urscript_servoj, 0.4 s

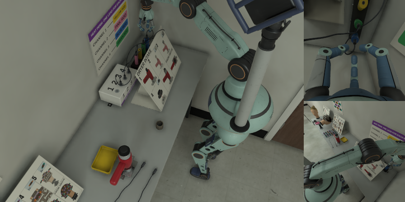R joints 24 57 49 2 69 -7, 614 -280 192, 0 -1 -100, 95 -31 0, 29, tips 0 -24 146, 20 11 146, -19 11 146. Torso joints 314. Base. Camera 54 961 1276, 23 -54 -81, -92 -39 0
servoj([0.4229, 0.9907, 0.8633, 0.0288, 1.2058, -0.1211])
rq_move(203)
set_thumb([0.000, -0.024, 0.146])
set_index([0.020, 0.011, 0.146])
set_middle([-0.019, 0.011, 0.146])
set_torso([0.314])
set_base([0.000, 0.000, 0.0000])

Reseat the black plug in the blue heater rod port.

servoj([0.4263, 1.0300, 0.8637, 0.0353, 1.1732, -0.1837])
rq_move(194)
set_thumb([0.000, -0.025, 0.147])
set_index([0.022, 0.013, 0.147])
set_middle([-0.022, 0.012, 0.147])
set_base([0.000, 0.000, -0.0001])
